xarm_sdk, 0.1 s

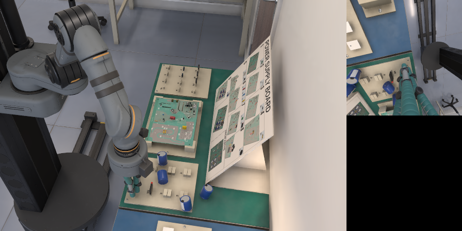R 454 -302 836, 0 0 -100, -87 -50 0, 5. Base. Camera 655 -861 1775, -10 67 -73, 99 15 0
arm.set_servo_cartesian([454.4, -302.1, 836.2, -179.9, 0.2, -60.0])
arm.set_gripper_position(36)
base.move(0.0, 0.0, 0.0)

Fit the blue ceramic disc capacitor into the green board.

arm.set_servo_cartesian([454.4, -302.0, 838.2, -179.9, 0.1, -60.0])
arm.set_gripper_position(0)
